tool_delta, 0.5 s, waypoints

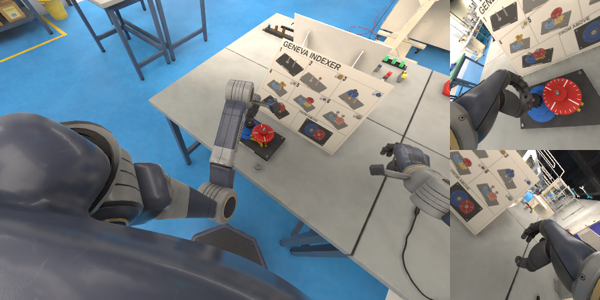R 516 525 259, 23 94 27, 39 -34 86, 43, tips 15 18 124, 24 76 125, 6 76 125, -10 40 66, -22 39 60. L 102 555 477, 0 100 0, -43 0 -90, 19, tips 15 -31 124, 24 -65 125, 6 -65 125, -10 -43 56, -22 -42 51. Camera 661, 0 87 50, 100 0 0

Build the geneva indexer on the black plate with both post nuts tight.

R500500500500500500499t500501500i500499500m500500500r500500500l500500500 L500500505500500500485t502480493i498510497m500509496r500499500l501501500
